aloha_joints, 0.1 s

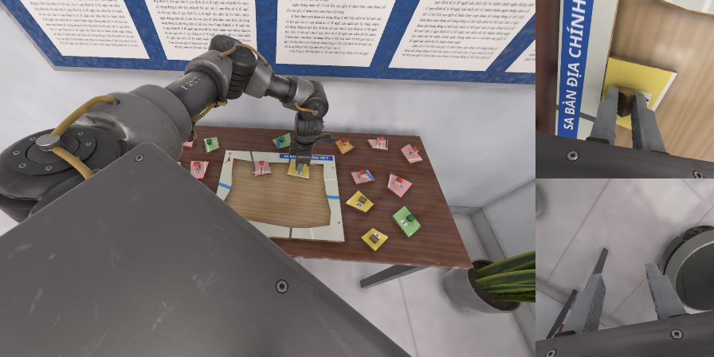R joints 96 71 -123 108 -63 -6 -141, 399 -498 882, 1 0 -100, -100 6 -1, 44. L joints 77 28 -109 76 -63 -5 -96, 556 270 794, 0 0 -100, -81 -59 0, 15. Torso joints 788. Base. Head 40 57. Camera 103 44 1470, 41 35 -84, 64 -77 0
[1.350, 0.494, -1.906, 1.320, -1.096, -0.082, -1.668, 0.14, 1.680, 1.232, -2.142, 1.881, -1.107, -0.105, -2.469, 0.40, 0.788, 0.000, 0.000, 0.000, 0.699, 0.999]

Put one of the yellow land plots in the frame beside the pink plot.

[1.348, 0.497, -1.907, 1.323, -1.095, -0.084, -1.668, 0.40, 1.680, 1.231, -2.141, 1.881, -1.108, -0.105, -2.468, 0.40, 0.788, 0.000, 0.000, 0.000, 0.699, 0.999]
